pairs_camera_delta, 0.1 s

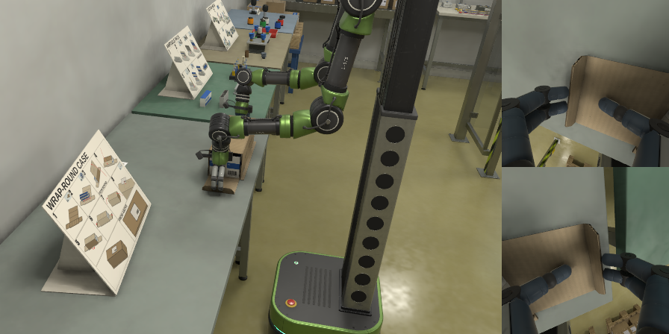R -37 -170 2141, 1 70 72, 24 -70 68, 39, tips 0 -27 129, 12 29 131, -12 30 131. L -114 74 1695, -8 97 21, 4 -21 98, 38, tips 0 26 129, 12 -29 131, -12 -30 131. Base. Camera 908, 6 -87 -49

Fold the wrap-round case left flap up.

R: position x=+0 y=+4 z=-7 rotation rx=+1.1 ry=+0.3 rz=-0.4 grip=+1 thumb thumb_x=+0 thumb_y=-4 thumb_z=+2 index index_x=+0 index_y=-2 index_z=-1 middle middle_x=+0 middle_y=-5 middle_z=-3 | L: position x=+2 y=-4 z=+7 rotation rx=-1.4 ry=+0.1 rz=-0.2 grip=-2 thumb thumb_x=+0 thumb_y=-1 thumb_z=-1 index index_x=+0 index_y=+4 index_z=-1 middle middle_x=+0 middle_y=+1 middle_z=+0 | base forward=+0 left=+0 turn_left=+0.0
